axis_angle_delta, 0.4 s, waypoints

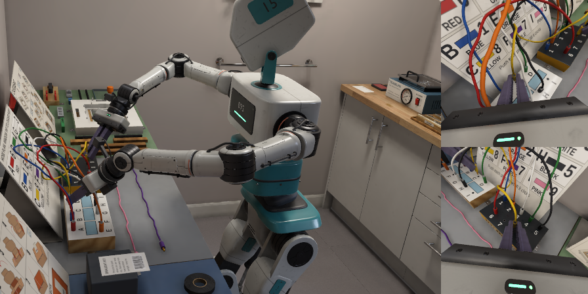R 602 -212 91, 57 41 -71, 59 -81 0, 10. L 678 86 91, 51 -50 -70, -70 -71 0, 10. Base. Camera 768 1420 840, -34 -86 -39, -94 33 10

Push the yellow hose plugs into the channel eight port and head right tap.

right position: 0.0 0.0 -0.3; rotation: 0.92 -0.40 0.02 0.5; gripper: 0.0
left position: -0.1 0.0 -0.3; gripper: 0.0
base: 0.0 0.0 0.0
